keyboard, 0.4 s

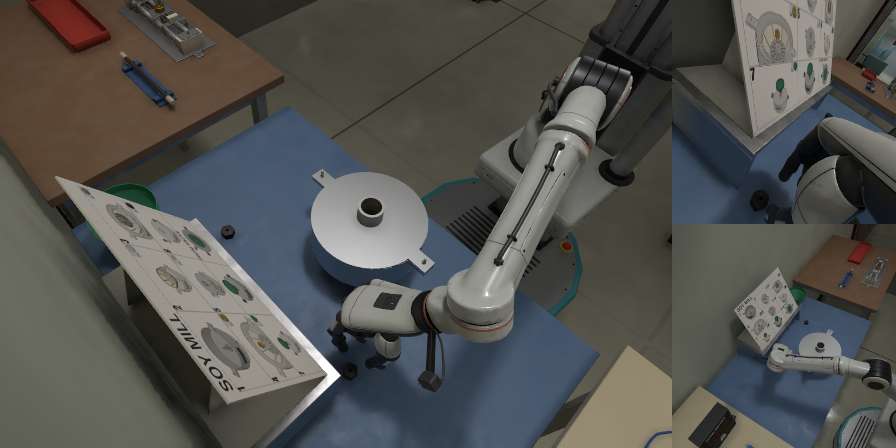R 70 811 265, -9 98 -15, -86 0 51, 19, tips 22 38 176, 22 96 177, 9 61 104, -14 58 93, -30 56 84. Base. Camera 888, 3 83 56, 100 -4 0

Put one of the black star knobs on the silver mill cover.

> a4 f7 s3 i1 z4 thumb -1 -6 0 index -1 6 1 middle 0 0 2 ring 0 0 2 little 0 1 2
